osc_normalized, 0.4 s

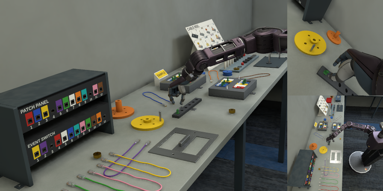R 674 -174 64, 0 0 -100, 99 -15 0, 13, tips 12 21 104, 13 58 105, 5 37 62, -8 34 56, -18 32 50. Base. Camera 260 1039 529, 40 -86 -32, -91 -40 -8

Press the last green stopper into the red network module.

[0.004, 0.006, -0.036, 0.000, 0.000, 0.000, 0.68, 0.000, 0.000, 0.000, 0.000, 0.000, 0.000, 0.000, 0.000, 0.000, 0.000, 0.000, 0.000, 0.000, 0.000, 0.000, 0.000, 0.000, 0.000]
